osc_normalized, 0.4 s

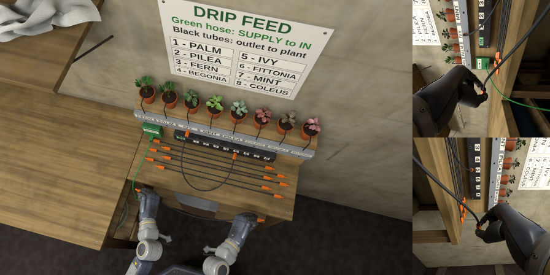R 499 -205 876, 42 -73 -54, 90 28 33, 0, tips 15 39 124, 16 62 125, 7 45 64, -10 42 57, -22 41 52. L 498 246 856, 43 73 -54, -90 28 -34, 2, tips 16 -34 124, 16 -57 125, 6 -45 63, -10 -42 56, -22 -41 51. Base. Camera 345 -47 1985, 36 9 -93, 25 -97 1

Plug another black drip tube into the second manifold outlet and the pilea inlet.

[-0.066, 0.148, 0.300, -0.057, 0.146, 0.420, 0.99, 0.005, 0.028, -0.011, 0.002, -0.027, -0.014, 0.000, 0.000, 0.000, 0.002, 0.006, -0.003, 0.000, 0.000, 0.000, -0.068, -0.158, 0.206, 0.053, 0.149, -0.406, 0.99, 0.000, 0.000, 0.000, 0.000, 0.000, 0.000, 0.000, 0.000, 0.000, 0.000, 0.000, 0.000, 0.000, 0.000, 0.000, 0.000, 0.000, 0.000]
